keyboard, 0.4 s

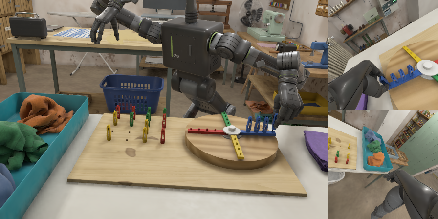R -244 236 1235, 0 100 0, -62 0 -78, 96, tips 15 -12 123, 21 106 124, 4 106 125, -13 107 122, -28 104 102. L 400 412 816, -17 99 -4, -1 4 100, 1, tips 15 -34 124, 17 -55 126, 6 -45 63, -10 -42 56, -22 -42 51. Base. Camera 510, 2 42 91, 100 -4 0

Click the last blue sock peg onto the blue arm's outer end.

L> a1 f6 i1 q1 j1 x1
